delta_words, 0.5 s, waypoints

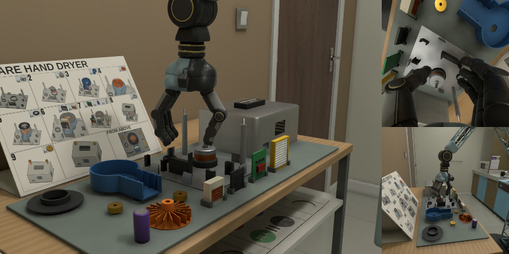R -5 234 890, -4 100 2, -97 -4 23, 66, tips 0 -45 176, 30 44 178, 0 44 178, -30 44 178. Camera 339, 0 24 97, 100 1 0

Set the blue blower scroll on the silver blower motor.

R left 58 up 1 near 75 ccw 38 tipright 1 open 1t500499500i500500500m500500500r500500500
